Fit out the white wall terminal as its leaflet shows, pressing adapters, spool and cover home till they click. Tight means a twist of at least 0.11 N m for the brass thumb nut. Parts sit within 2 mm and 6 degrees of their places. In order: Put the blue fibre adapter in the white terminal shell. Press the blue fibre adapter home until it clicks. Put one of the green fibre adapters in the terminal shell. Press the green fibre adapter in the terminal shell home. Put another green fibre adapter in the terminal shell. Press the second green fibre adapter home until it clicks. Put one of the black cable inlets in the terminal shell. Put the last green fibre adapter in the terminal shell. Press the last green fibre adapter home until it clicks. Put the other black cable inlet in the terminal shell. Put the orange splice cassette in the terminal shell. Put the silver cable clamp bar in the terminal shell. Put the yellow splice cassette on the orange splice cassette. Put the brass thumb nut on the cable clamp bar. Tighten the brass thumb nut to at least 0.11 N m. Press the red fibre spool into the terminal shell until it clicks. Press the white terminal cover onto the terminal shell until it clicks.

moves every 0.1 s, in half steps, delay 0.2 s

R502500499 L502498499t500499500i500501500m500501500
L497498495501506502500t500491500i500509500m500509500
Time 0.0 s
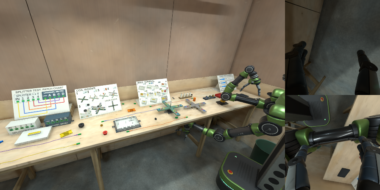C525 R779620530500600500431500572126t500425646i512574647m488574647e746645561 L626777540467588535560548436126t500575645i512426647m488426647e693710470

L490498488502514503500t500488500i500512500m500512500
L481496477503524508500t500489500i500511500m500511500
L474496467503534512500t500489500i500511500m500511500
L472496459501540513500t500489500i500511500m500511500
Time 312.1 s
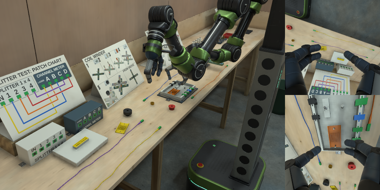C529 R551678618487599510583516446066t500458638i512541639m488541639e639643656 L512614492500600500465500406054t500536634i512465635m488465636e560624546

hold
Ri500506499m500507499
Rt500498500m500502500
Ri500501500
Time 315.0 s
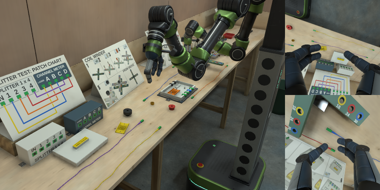C529 R581674730498600502508502400023t500480645i512520646m488520646e660653687 L512614492500600500465500406054t500536634i512465635m488465636e560624545

R541498638498532501500
R541498638498532501500
R542500640497532499500
R541502638497532499500
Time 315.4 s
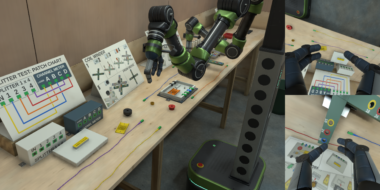C529 R588674752497600500489500401024t500479646i512520647m488520647e655652694 L513614492500600500465500406054t500536634i512465635m488465636e560624545

R540502639497534499500
R537504639500534500500
R535506640500534500500
R528512640500534500500
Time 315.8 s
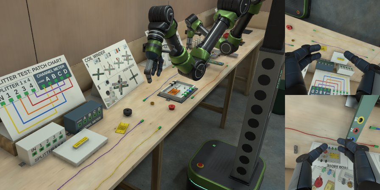C529 R594675775497600498471497404024t500479646i512520647m488520647e649649704 L512614492500600500465500406054t500536634i512465635m488465636e560624545

R521518640497534499500
R504528636497534499500
R485542630500532500500
R470548611502530499500
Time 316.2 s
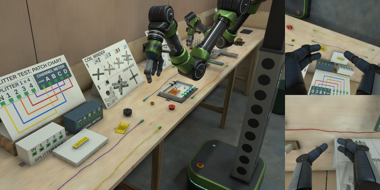C529 R598677801497600496451495413024t500479646i512520647m488520647e642639724 L513614492500600500465500406054t500536634i512465635m488465636e560624545

R464546584502524499500
R470532553502516499500
R483518525503508501500
R493506507
